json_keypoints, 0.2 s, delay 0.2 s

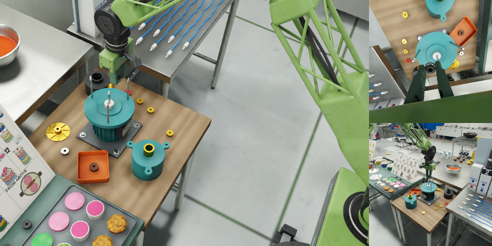R 902 -18 259, -1 0 -100, -1 100 0, 23. Base. Camera 418 722 1190, 19 -59 -78, -88 -45 12
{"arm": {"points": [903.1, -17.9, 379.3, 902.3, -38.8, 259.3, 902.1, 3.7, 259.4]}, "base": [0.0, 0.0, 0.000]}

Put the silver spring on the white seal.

{"arm": {"points": [920.1, 1.6, 345.6, 920.0, -7.7, 225.6, 919.9, 12.3, 225.7]}, "base": [0.0, -0.1, 0.000]}
